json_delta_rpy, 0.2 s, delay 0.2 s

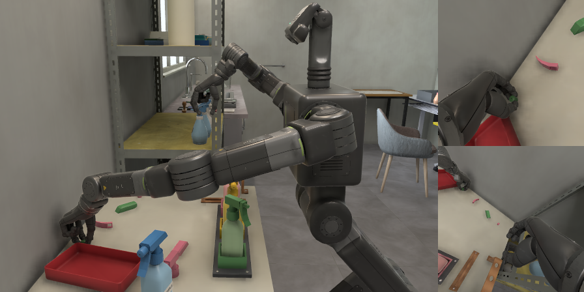R 341 -258 342, 0 0 -100, 100 0 0, 31, tips 15 24 124, 23 70 125, 6 69 125, -10 40 66, -21 39 60. L 679 97 17, 0 0 -100, -90 43 0, 7, tips 16 -33 123, 24 -55 125, 6 -56 124, -10 -40 64, -21 -39 58. Base. Camera 260 1038 564, 2 -96 -26, -100 -3 0

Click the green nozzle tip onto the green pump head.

{"left": {"position": {"x": -0.1, "y": 0.1, "z": 0.4}, "grip": 0.00, "ring": {"ring_x": 0.1, "ring_y": 0.1, "ring_z": -1.8}, "little": {"little_x": 0.3, "little_y": 0.0, "little_z": -0.9}}}
